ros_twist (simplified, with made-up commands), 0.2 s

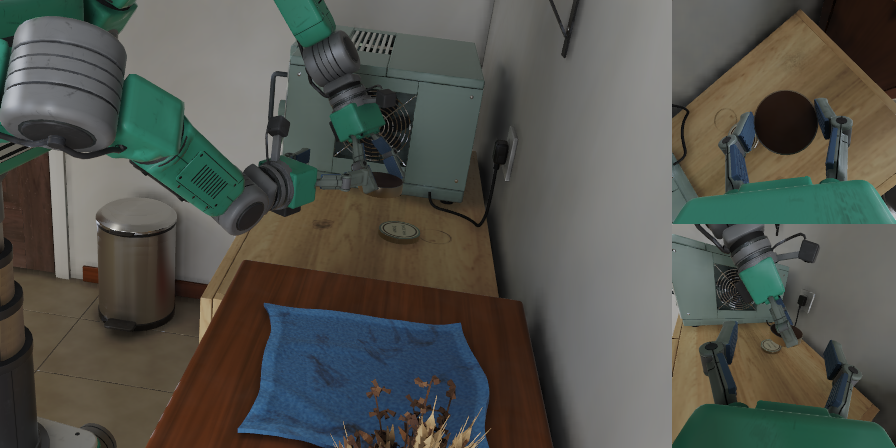R 530 175 192, 40 92 -1, 92 -40 1, 98. L 594 269 149, 56 -22 -80, -35 -94 1, 71. Camera 779 -889 592, -20 89 -41, 96 26 10

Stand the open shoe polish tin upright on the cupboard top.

right_twist: {linear: {x: -0.059, y: -0.138, z: 0.016}, angular: {x: 0.00, y: 0.00, z: 0.00}}
right_gripper: {position: 0.098}
left_twist: {linear: {x: 0.055, y: -0.017, z: -0.196}, angular: {x: 0.00, y: 0.00, z: 0.00}}
left_gripper: {position: 0.055}
